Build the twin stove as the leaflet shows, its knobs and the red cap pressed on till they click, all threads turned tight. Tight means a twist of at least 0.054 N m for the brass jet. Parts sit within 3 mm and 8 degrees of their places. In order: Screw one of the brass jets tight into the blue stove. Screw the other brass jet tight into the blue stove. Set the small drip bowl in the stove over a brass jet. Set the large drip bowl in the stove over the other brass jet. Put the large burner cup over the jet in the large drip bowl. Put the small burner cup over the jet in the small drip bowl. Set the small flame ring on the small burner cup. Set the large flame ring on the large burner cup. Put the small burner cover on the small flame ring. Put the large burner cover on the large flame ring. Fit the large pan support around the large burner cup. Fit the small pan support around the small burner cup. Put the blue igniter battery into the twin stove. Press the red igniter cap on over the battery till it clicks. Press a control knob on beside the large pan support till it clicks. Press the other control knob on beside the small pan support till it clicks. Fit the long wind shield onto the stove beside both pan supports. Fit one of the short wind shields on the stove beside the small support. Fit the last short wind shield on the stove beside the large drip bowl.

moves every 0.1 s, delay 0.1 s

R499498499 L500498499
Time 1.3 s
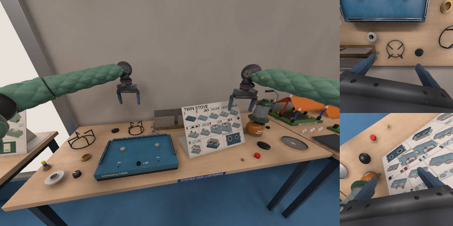C528 R608579406500600500400500505110e675541300 L434577426500600500400500505110e353540330 E504527

R499497499
R499495499e496498507 L500495499e506499505
R500491499e496494507 L499491499e505495505
R500486499e496490507 L499486498e505490505
R500483498e496486507 L499484498e505487505
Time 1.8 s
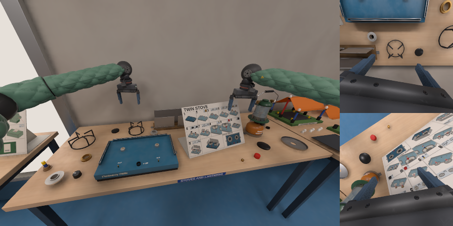C528 R608579406500600500400500505110e675541300 L434576426500600500400500505110e353539330 E504527

R499480498e496483507 L500480499e506484506
R499476499e496479507 L500476499e506480506
R499473499e495477507 L500473499e506478506
R499470499e495477507 L499470499e506477506
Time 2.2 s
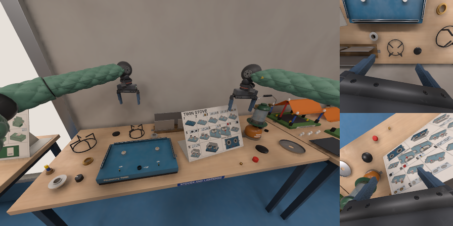C528 R608579406500600500400500505110e675541300 L434577426500600500400500505110e353540330 E504527

R499470499e495477507 L499471499e507478506
R500473499e495478507 L500473499e506479506
R500476499e496480507 L500477498e506481506
R500476499e495480507 L500476499e506480506
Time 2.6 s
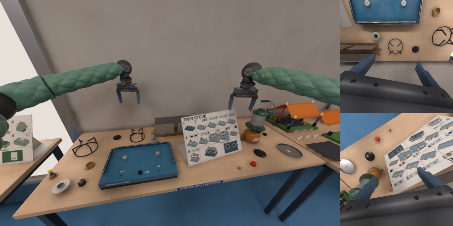C528 R608577406500600500400500505110e675539300 L434575426499600500400500505110e353538330 E504527

R499478499e495481507 L499478499e506482506
R499480498e496483507 L499480499e506484506
R499478499e496481507 L499478498e506482506
R499476499e495479507 L500477499e506480506
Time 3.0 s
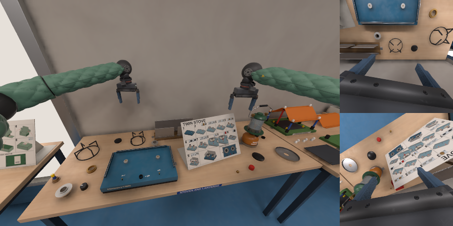C528 R608577406500600500400500505110e675540300 L434575426499600500400499505110e353539330 E504527

R499478498e495481508 L500478498e506481506
R500477498e495481508 L500477498e506481506
R500477499e495480508 L499477499e506481506
R500475499e495479508 L499476499e507481506
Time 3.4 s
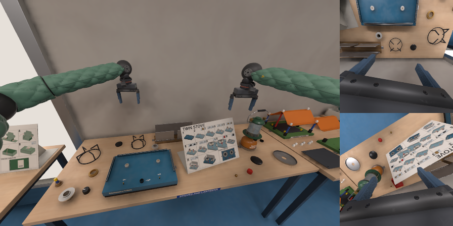C528 R608577406500600500400500505110e675539299 L434575425500600500400500505110e353538329 E504527

R499478499e495481508 L499478499e507482506
R499480499e495483508 L500480499e506484506
R499479499e495482508 L500480499e506483507
R499475499e495479508 L500476499e506480506
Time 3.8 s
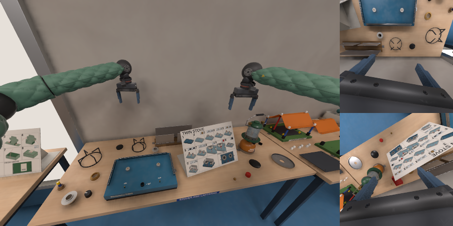C528 R608577406500600500400500505110e675539299 L434575426500600500400500505110e353538329 E504527

R499476498e495479508 L499476498e506479506
R500476498e495479508 L499476498e506480506
R500476498e495479508 L499476498e507480507
R499474499e495478508 L500475499e507479507
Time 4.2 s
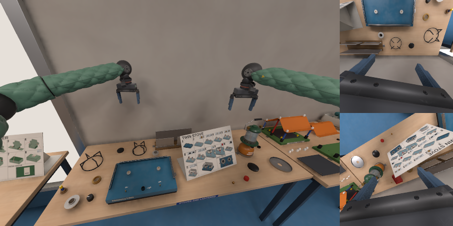C528 R608577406500600500400500505110e675539299 L434575425499600500400500505110e352538329 E504527

R499475499e495478508 L500475499e507479507
R499475499e495478508 L500475499e507479507
R500475499e495478508 L499475499e507479506
R500477498e495480508 L499477498e507480506
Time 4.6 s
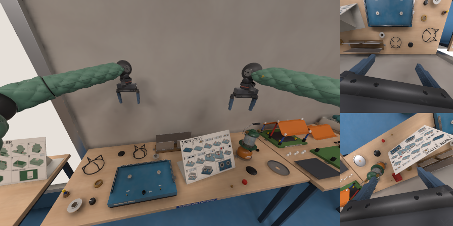C528 R607577406500600500400500505110e675539299 L434575425499600500400500505110e352538329 E504527

R499476498e495480508 L499477498e507481506
R499477498e495481509 L499478498e507482507
R499476499e494480509 L499476499e507481507
R499477499e494480509 L500477499e507481507
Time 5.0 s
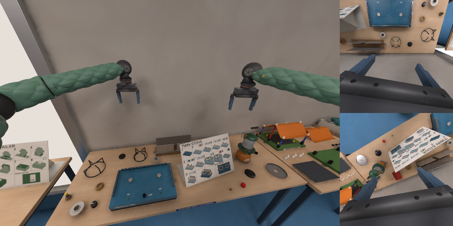C528 R607577405500600500400500505110e675540299 L434575425499600500400499505110e352539329 E504527

R499478499e494481509 L500478499e507482507
R500479499e495481508 L500479498e507482507
R500482498e495482508 L499482498e507483507
R499485498e495484508 L499486498e507485507
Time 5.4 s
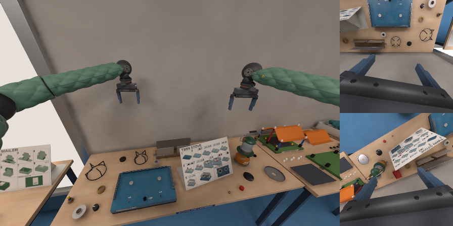C528 R608577406500600500400500505110e675539298 L434575425499600500400500505110e352538329 E504527

R499489498e495490509 L499489499e507491507
R499493499 Le507497507
hold
hold
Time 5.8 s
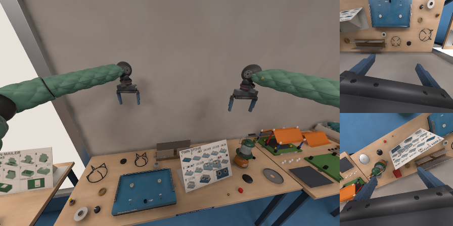C528 R608579406500600500400500505110e675541299 L434577425500600500400500505110e352540329 E504527

hold
hold
hold
B500498501
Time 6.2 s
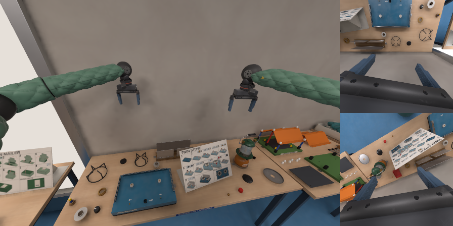C528 R607579405500600500400500505110e675541298 L434577425500600500400500505110e352540328 E504527

B502493505
B504486512
B506478518
B508471523
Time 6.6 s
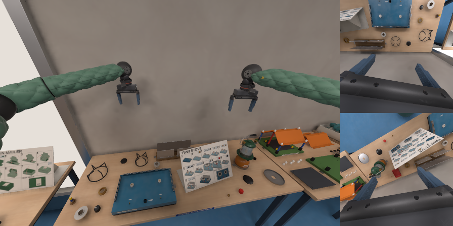C528 R608578406500600500400500505110e677541301 L434577425500600500400500505110e354540329 E504527

B511464528
B513458534
B514452539
B516448542
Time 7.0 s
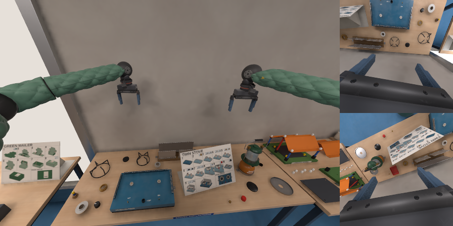C528 R608579406500600500400500505110e676541299 L435577426500600500400500505110e353540329 E504527

B517445544
B517443545
B518441547
B518441548
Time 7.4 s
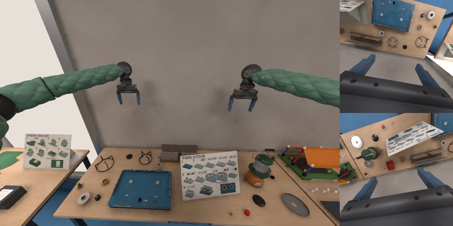C528 R607579406500600500400500505110e677541303 L434577425500600500400500505110e353540327 E504527

B518441548
B518443546
L499498498 B517446544
B515450540
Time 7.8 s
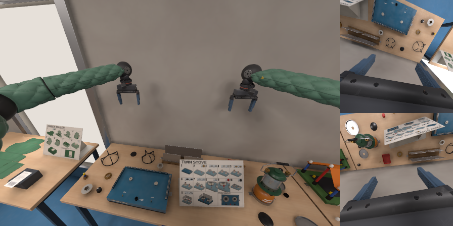C528 R607579406500600500400500505110e676541302 L434577425499600500400499505110e353540327 E504527

B514455536
B513459533
B510466528
B507472522
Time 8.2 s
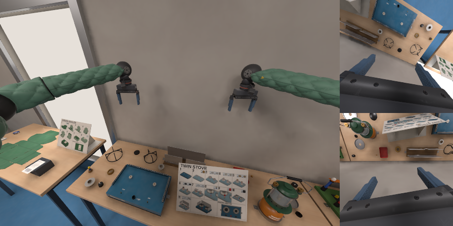C528 R607579405500600500400500505110e674541299 L434577425499600500400499505110e351540328 E504527

B505480515
B504488510
hold
hold
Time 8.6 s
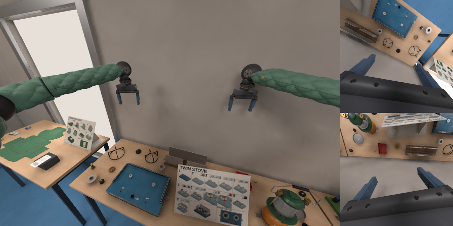C528 R607579405500600500400500505110e674541299 L434576425499600500400499505110e350540328 E504527

hold
hold
hold
hold
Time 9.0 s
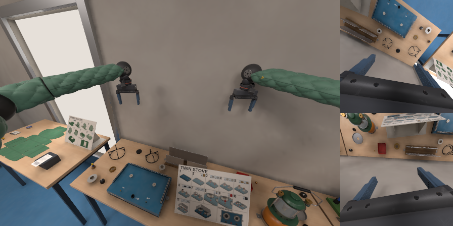C528 R607578405500600500400500505110e676541299 L434577425500600500400500505110e352540329 E504527

hold
hold
hold
hold
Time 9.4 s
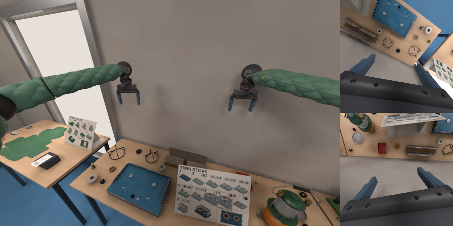C528 R607579405500600500400500505110e675541298 L434577425499600500400499505110e352540329 E504527

hold
E496512
E487538
E478567
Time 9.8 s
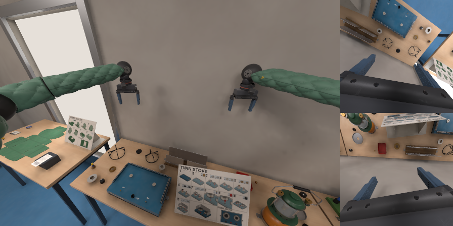C529 R606578406500600500400500504110e675541300 L433576425500600500400500505110e351539328 E503528

E472582
E475575
E483549
hold
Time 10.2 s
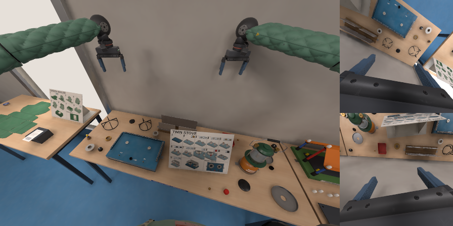C545 R589572417500600500400500495110e667534317 L415570419500600500400499496110e343533315 E498544

hold
hold
hold
hold
hold
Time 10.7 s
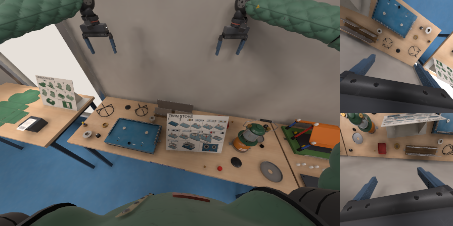C550 R584570420500600500400500492110e665532322 L409568417500600500400500493110e340531311 E496549

R502506496500503500460 L505503494500500500460
R506515493500506500460 L512509489500501500460
R514529487499511500460 L523518482500502500460
R519540483498516500460 L533524475500503500460
R524549482498520500460 L540530470500504500460e506513510
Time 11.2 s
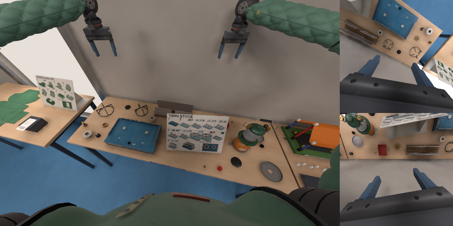C550 R588579417500600499400500504070e670538318 L416574412499600500400499494065e340534311 E496549

R526554481499522500460 L544532468500504500473e507513511
R529557481499523501500 L546535466500504499500e509514513
R529557483498523501500 L545536466500504499500e512513515
R528557485498523501500e509519486 L544535466500504500500e512514516
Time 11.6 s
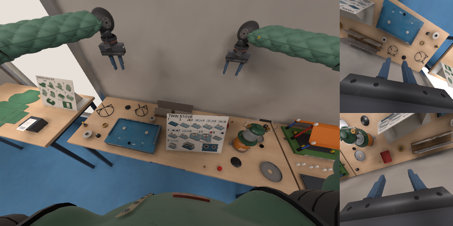C550 R599603410499600497406500535040e677547308 L434588400499600500400499500030e341538314 E496549

R527555487499522501500e507517489 L543535467500504500500e514516518
R528556488499522501500e507517490 L543535466499505499500e517517520
R528557489498522501500e505518492 L544535467500505499500e520518522
R528556492499521501500 L543535467500504499500e521518522
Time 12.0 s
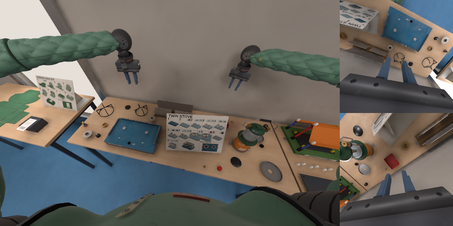C549 R609624406496600495420500560030e681551302 L451601388499600500400499506030e344542319 E496549

R529557494499521501500 L544536466500504500500
R528557495499521501500 L543535466500504500500
R527556497500521501500e497516504 L543534467500504499500
R527557498500520501500e496514506 L543535467500504499500
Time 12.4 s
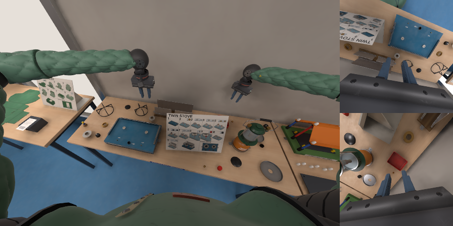C549 R621648404493600495442500582030e683558298 L469616375499600500401499512030e353548327 E496549

R527556499500520501500 L542536467500504499500
R526557501500520501500 L542538467499504500500
R526557503500520501500 L543537468500504500500e541525526
R526557504500519501500 L542537468500504500500e541524524
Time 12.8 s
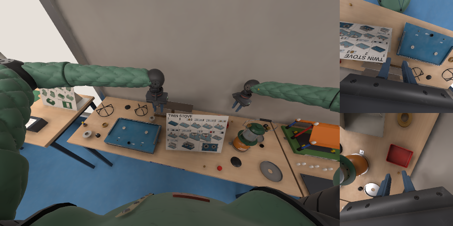C549 R634676404489599497472500596030e681567299 L490634360499600500402499518030e369560340 E496549

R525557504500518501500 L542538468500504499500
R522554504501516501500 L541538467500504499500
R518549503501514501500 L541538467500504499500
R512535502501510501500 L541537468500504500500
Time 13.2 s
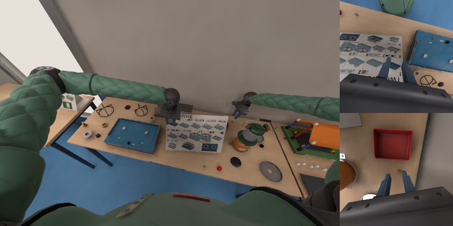C550 R644700406487599499496500600030e677576303 L507651347499600500403500524030e385572347 E496549

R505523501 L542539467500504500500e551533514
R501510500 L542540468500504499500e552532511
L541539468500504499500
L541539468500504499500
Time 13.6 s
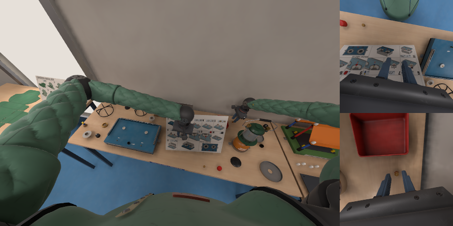C550 R646710407486599500503500600030e675580305 L525667335500600499404500529030e406586352 E496549

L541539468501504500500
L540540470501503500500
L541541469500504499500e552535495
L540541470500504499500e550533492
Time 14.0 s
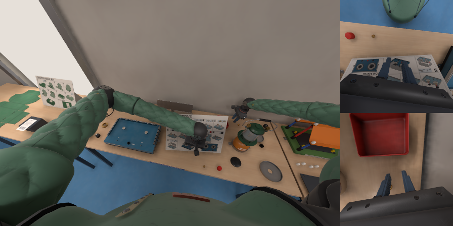C549 R646709407486599501503500600030e675580305 L540682324499600500406499534030e422597352 E496549

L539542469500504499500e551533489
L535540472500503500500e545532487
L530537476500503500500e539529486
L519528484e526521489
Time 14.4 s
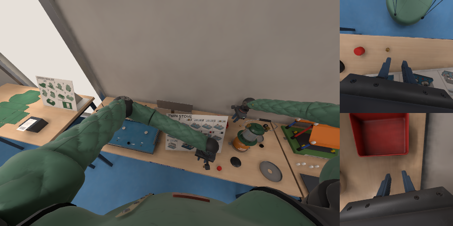C549 R646709407486599501503500600030e674580305 L556700312499600500408500539030e441610349 E496549

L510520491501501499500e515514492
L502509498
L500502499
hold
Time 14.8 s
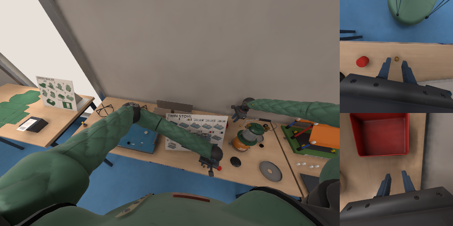C549 R645709407486599501503500600030e674580305 L562710308500600500409500541030e447617346 E496549

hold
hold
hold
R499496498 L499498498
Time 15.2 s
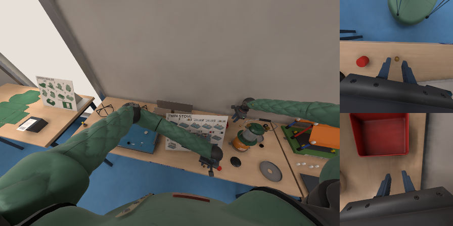C549 R646709407486599501503500600030e674580305 L562710308500600500409500540030e448617345 E496549

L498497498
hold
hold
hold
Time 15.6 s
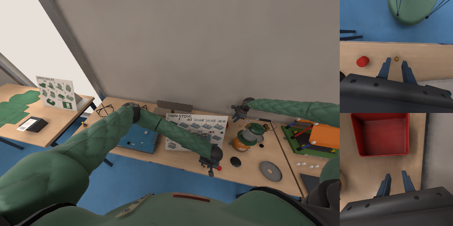C549 R645709407486599501503500600030e675579305 L562709308500600500409500540030e447617346 E496549

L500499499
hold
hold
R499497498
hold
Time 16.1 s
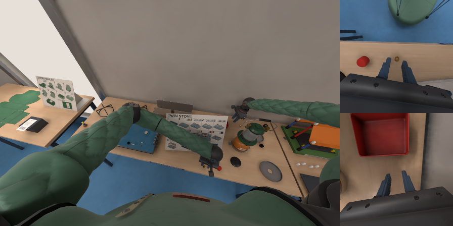C549 R645709407486599501503500600030e675579305 L562709308500600500409500540030e448617345 E496549

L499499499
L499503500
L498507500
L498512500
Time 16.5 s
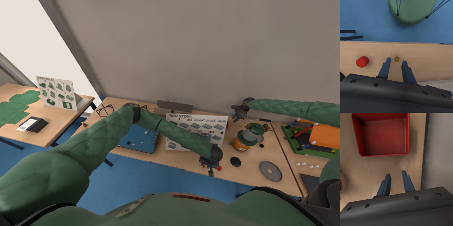C549 R645709407486599501503500600030e675579305 L562710308500600500409500540030e448617345 E496549

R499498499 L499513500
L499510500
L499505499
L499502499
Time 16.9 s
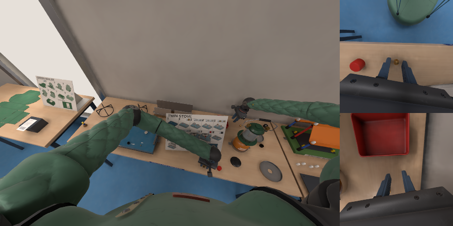C549 R645709407486599501503500600030e675579305 L562715309500600500409500540030e447620344 E496549

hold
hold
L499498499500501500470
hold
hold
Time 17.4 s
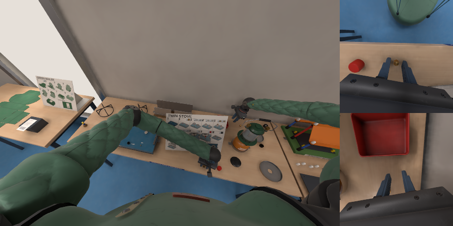C549 R645709407486599501503500600030e675579305 L562716309500600500409500541030e447620344 E496549

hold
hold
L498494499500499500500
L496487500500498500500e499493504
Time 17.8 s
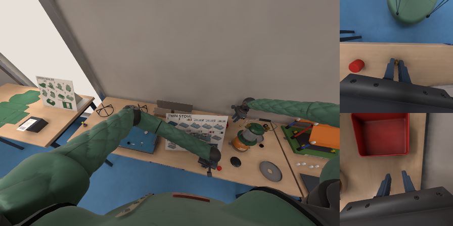C549 R645709407486599501503500600030e675579305 L561716309500600500409500541012e447620344 E496549

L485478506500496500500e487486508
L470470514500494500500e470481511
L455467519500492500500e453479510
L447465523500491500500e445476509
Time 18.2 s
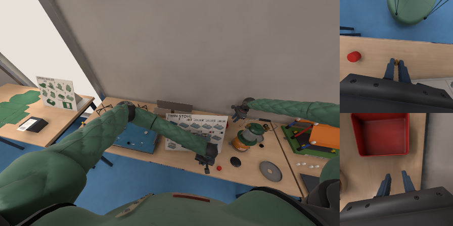C549 R645709407486599501503500600030e674579305 L553706313500600500406500535012e440615347 E496549

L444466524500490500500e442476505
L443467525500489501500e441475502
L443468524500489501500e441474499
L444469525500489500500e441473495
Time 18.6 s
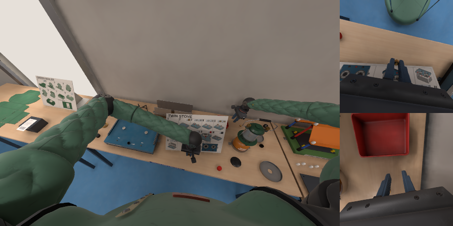C549 R646709407486599501503500600030e675579305 L528691324500600500402500519012e409602348 E496549

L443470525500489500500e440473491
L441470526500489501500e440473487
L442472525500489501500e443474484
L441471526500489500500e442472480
